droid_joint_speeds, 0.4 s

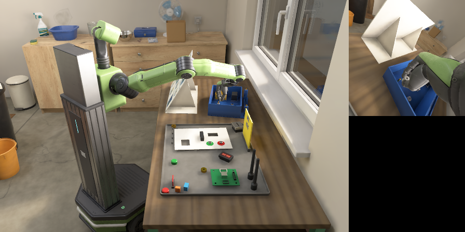R joints -39 125 58 80 77, 486 -474 117, 1 7 -100, 41 91 7, 6, tips 15 35 124, 24 54 126, 6 58 125, -10 43 56. Torso joints 468. Base. Camera -727 -1301 825, 62 61 -49, 70 -72 -2

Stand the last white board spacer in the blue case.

[0.00, -0.01, -0.01, 0.01, 0.00, 1.00, 0.000, 0.000, 0.000, 0.000, 0.000, 0.000, 0.000, 0.000, 0.000, 0.000, 0.000, 0.000, 0.000, 0.000, 0.000, 0.216]
